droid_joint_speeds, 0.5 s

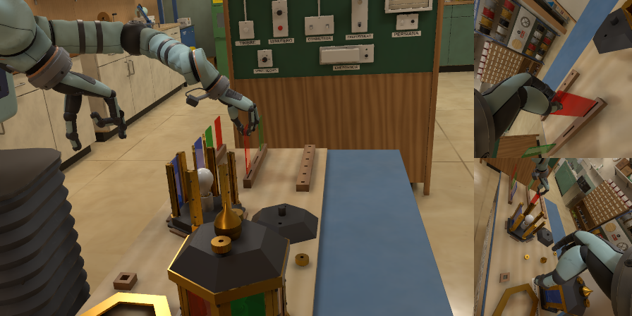R joints 146 93 -146 130 -92 34 -173, 409 -249 289, 0 0 -100, 80 60 0, 40, tips 13 3 104, 13 75 105, 5 37 62. L joints 77 48 -77 86 64 -72 74, 619 172 152, 9 20 -98, -98 18 -5, 0, tips 13 -34 104, 17 -44 105, 4 -44 106. Torso joints 288. Base. Camera 665 -912 491, -6 93 -35, 100 4 -8

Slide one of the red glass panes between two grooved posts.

[-0.01, -0.01, 0.00, 0.00, 0.00, -0.01, 0.01, 0.50, 0.000, 0.000, 0.000, 0.000, 0.000, 0.000, 0.000, 0.000, 0.000, 0.24, 0.16, 0.09, 0.18, 0.38, -0.09, -0.29, 1.00, 0.000, 0.000, 0.000, 0.000, 0.000, 0.000, 0.000, 0.000, 0.000, 0.002, 0.000, 0.000, 0.000]
